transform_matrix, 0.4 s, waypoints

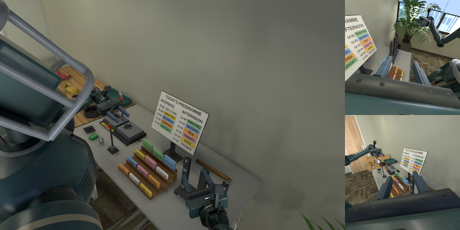R 437 -113 392, 26 96 -10, 95 -24 17, 54. L 346 369 350, 39 -88 -26, -92 -40 -3, 54. Base. Camera 135 -445 897, 44 72 -54, 87 -48 6
right matrix: -0.144 0.954 0.263 0.437 0.138 -0.244 0.960 -0.113 0.980 0.174 -0.096 0.392; gripper: 0.054
left matrix: 0.075 -0.917 0.392 0.346 -0.253 -0.397 -0.882 0.369 0.965 -0.033 -0.262 0.350; gripper: 0.054
base: 0.000 0.000 0.000

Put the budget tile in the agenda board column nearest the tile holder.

right matrix: 0.059 0.910 0.411 0.472 0.144 -0.415 0.898 -0.058 0.988 0.006 -0.155 0.309; gripper: 0.001
left matrix: 0.150 -0.942 0.301 0.408 -0.469 -0.336 -0.817 0.375 0.870 -0.018 -0.492 0.276; gripper: 0.033
